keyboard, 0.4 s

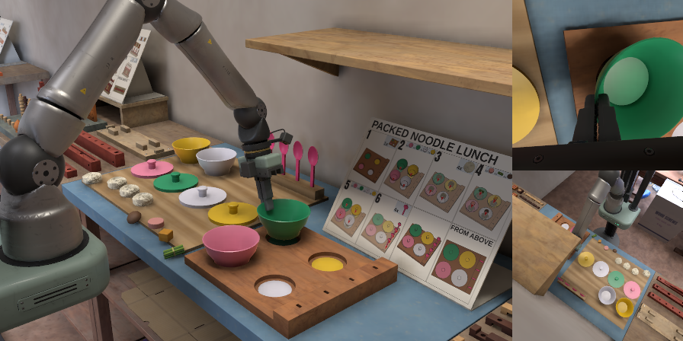R 17 567 1244, 16 96 -21, 60 -27 -75, 2. Base. Camera 650, -1 36 93, 100 2 0

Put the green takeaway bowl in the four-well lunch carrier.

> f6 s1 x2
